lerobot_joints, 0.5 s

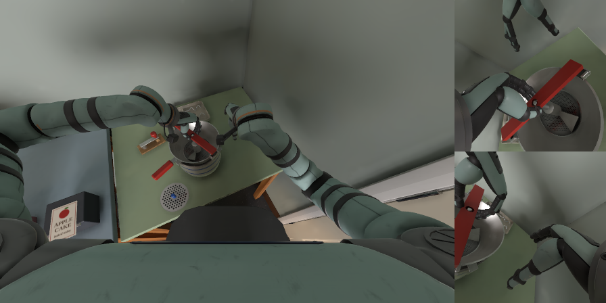R joints 36 12 -38 125 46 -124 82, 428 -12 234, 19 6 -98, 95 26 20, 81, tips 13 -10 103, 18 89 104, 3 90 105. L joints 62 63 -65 127 77 -71 61, 410 123 202, -6 4 -100, -76 64 7, 19, tips 13 -23 104, 20 -55 105, 5 -55 105. Torso joints 306. Base. Camera 95 1 638, 49 0 -87, 0 -100 0
{"right_j1.pos": 36.1, "right_j2.pos": 12.1, "right_j3.pos": -37.6, "right_j4.pos": 124.9, "right_j5.pos": 45.7, "right_j6.pos": -124.0, "right_j7.pos": 81.5, "right_grip.pos": 100, "right_thumb_x.pos": 12.7, "right_thumb_y.pos": -10.4, "right_thumb_z.pos": 103.3, "right_index_x.pos": 17.8, "right_index_y.pos": 89.0, "right_index_z.pos": 104.3, "right_middle_x.pos": 3.4, "right_middle_y.pos": 89.6, "right_middle_z.pos": 105.3, "left_j1.pos": 61.8, "left_j2.pos": 63.4, "left_j3.pos": -64.5, "left_j4.pos": 126.6, "left_j5.pos": 76.9, "left_j6.pos": -71.0, "left_j7.pos": 60.6, "left_grip.pos": 24, "left_thumb_x.pos": 12.7, "left_thumb_y.pos": -23.4, "left_thumb_z.pos": 104.1, "left_index_x.pos": 19.6, "left_index_y.pos": -55.3, "left_index_z.pos": 105.3, "left_middle_x.pos": 5.5, "left_middle_y.pos": -55.2, "left_middle_z.pos": 105.2, "t1.pos": 306.3, "forward.pos": 0.0, "left.pos": 0.0, "turn_left.pos": 0.0}

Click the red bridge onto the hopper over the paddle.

{"right_j1.pos": 36.1, "right_j2.pos": 12.1, "right_j3.pos": -37.5, "right_j4.pos": 124.9, "right_j5.pos": 45.7, "right_j6.pos": -124.0, "right_j7.pos": 81.5, "right_grip.pos": 100, "right_thumb_x.pos": 12.6, "right_thumb_y.pos": -10.3, "right_thumb_z.pos": 103.3, "right_index_x.pos": 17.8, "right_index_y.pos": 89.0, "right_index_z.pos": 104.3, "right_middle_x.pos": 3.4, "right_middle_y.pos": 89.6, "right_middle_z.pos": 105.3, "left_j1.pos": 66.3, "left_j2.pos": 60.1, "left_j3.pos": -67.8, "left_j4.pos": 122.2, "left_j5.pos": 85.1, "left_j6.pos": -76.7, "left_j7.pos": 60.6, "left_grip.pos": 6, "left_thumb_x.pos": 14.5, "left_thumb_y.pos": -38.4, "left_thumb_z.pos": 99.6, "left_index_x.pos": 18.8, "left_index_y.pos": -48.3, "left_index_z.pos": 103.3, "left_middle_x.pos": 5.0, "left_middle_y.pos": -47.2, "left_middle_z.pos": 102.1, "t1.pos": 306.3, "forward.pos": 0.0, "left.pos": 0.0, "turn_left.pos": 0.0}
